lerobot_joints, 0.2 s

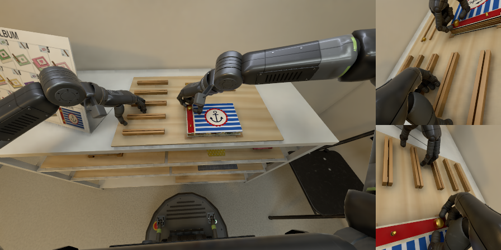R joints 123 34 -116 112 85 -39 32, 477 -34 893, 0 -1 -100, 63 78 -1, 16, tips 17 25 106, 17 69 108, 7 43 72, -10 40 64, -21 39 57. L joints 75 62 -61 120 78 -66 11, 460 187 883, 1 0 -100, -70 71 -1, 69, tips 15 -5 124, 21 -89 125, 5 -89 125, -13 -89 122, -27 -92 108. Torso joints 197. Base. Head -3 47. Camera 141 -4 1269, 57 -4 -82, -5 -100 1
{"right_j1.pos": 122.5, "right_j2.pos": 33.9, "right_j3.pos": -116.0, "right_j4.pos": 112.3, "right_j5.pos": 85.0, "right_j6.pos": -39.2, "right_j7.pos": 32.0, "right_grip.pos": 17, "right_thumb_x.pos": 16.7, "right_thumb_y.pos": 24.9, "right_thumb_z.pos": 106.4, "right_index_x.pos": 17.0, "right_index_y.pos": 68.6, "right_index_z.pos": 107.9, "right_middle_x.pos": 6.6, "right_middle_y.pos": 43.2, "right_middle_z.pos": 72.0, "right_ring_x.pos": -10.3, "right_ring_y.pos": 40.1, "right_ring_z.pos": 63.9, "right_little_x.pos": -21.4, "right_little_y.pos": 39.1, "right_little_z.pos": 57.2, "left_j1.pos": 75.4, "left_j2.pos": 61.8, "left_j3.pos": -60.9, "left_j4.pos": 120.4, "left_j5.pos": 78.4, "left_j6.pos": -66.0, "left_j7.pos": 10.6, "left_grip.pos": 72, "left_thumb_x.pos": 14.8, "left_thumb_y.pos": -4.9, "left_thumb_z.pos": 124.0, "left_index_x.pos": 20.5, "left_index_y.pos": -88.5, "left_index_z.pos": 125.4, "left_middle_x.pos": 4.7, "left_middle_y.pos": -88.7, "left_middle_z.pos": 124.7, "left_ring_x.pos": -12.6, "left_ring_y.pos": -89.5, "left_ring_z.pos": 121.9, "left_little_x.pos": -27.4, "left_little_y.pos": -91.6, "left_little_z.pos": 108.4, "t1.pos": 196.8, "forward.pos": 0.0, "left.pos": 0.0, "turn_left.pos": 0.0, "pan.pos": -3.1, "tilt.pos": 47.0}

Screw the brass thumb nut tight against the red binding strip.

{"right_j1.pos": 114.8, "right_j2.pos": 36.1, "right_j3.pos": -107.7, "right_j4.pos": 105.7, "right_j5.pos": 103.4, "right_j6.pos": -42.2, "right_j7.pos": -3.9, "right_grip.pos": 17, "right_thumb_x.pos": 16.5, "right_thumb_y.pos": 24.7, "right_thumb_z.pos": 106.5, "right_index_x.pos": 17.0, "right_index_y.pos": 68.8, "right_index_z.pos": 108.0, "right_middle_x.pos": 6.6, "right_middle_y.pos": 44.0, "right_middle_z.pos": 73.5, "right_ring_x.pos": -10.4, "right_ring_y.pos": 40.2, "right_ring_z.pos": 65.3, "right_little_x.pos": -21.2, "right_little_y.pos": 39.4, "right_little_z.pos": 58.8, "left_j1.pos": 74.9, "left_j2.pos": 61.9, "left_j3.pos": -61.2, "left_j4.pos": 120.4, "left_j5.pos": 78.1, "left_j6.pos": -65.7, "left_j7.pos": 10.5, "left_grip.pos": 72, "left_thumb_x.pos": 15.8, "left_thumb_y.pos": -5.7, "left_thumb_z.pos": 124.2, "left_index_x.pos": 20.6, "left_index_y.pos": -87.8, "left_index_z.pos": 125.4, "left_middle_x.pos": 4.7, "left_middle_y.pos": -88.9, "left_middle_z.pos": 125.0, "left_ring_x.pos": -12.6, "left_ring_y.pos": -88.9, "left_ring_z.pos": 121.8, "left_little_x.pos": -27.5, "left_little_y.pos": -91.9, "left_little_z.pos": 108.5, "t1.pos": 196.7, "forward.pos": 0.0, "left.pos": 0.0, "turn_left.pos": 0.0, "pan.pos": -3.1, "tilt.pos": 47.0}
